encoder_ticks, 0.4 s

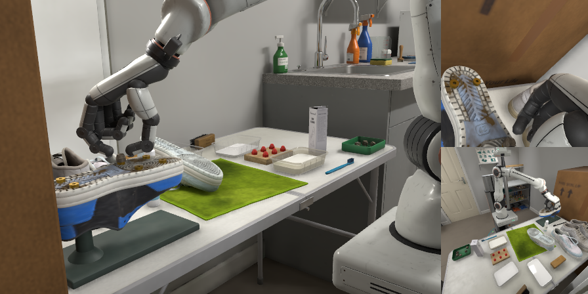R joints -40 3 107 -9 36 -9, 506 404 862, 2 2 -100, 77 64 3, 9, tips 24 45 155, 25 88 157, 9 61 105, -14 57 93, -30 55 84. Torso joints 282. Base. Camera -164 844 1072, 66 -71 -24, -73 -68 -3
1592,2087,3260,1941,2461,1950,9,24,45,155,25,88,157,9,61,105,-14,57,93,-30,55,84,282,0,0,2048

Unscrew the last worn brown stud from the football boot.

1512,2095,3251,1577,2564,2453,8,24,45,155,25,88,157,9,62,106,-14,57,94,-30,55,84,282,0,0,2048
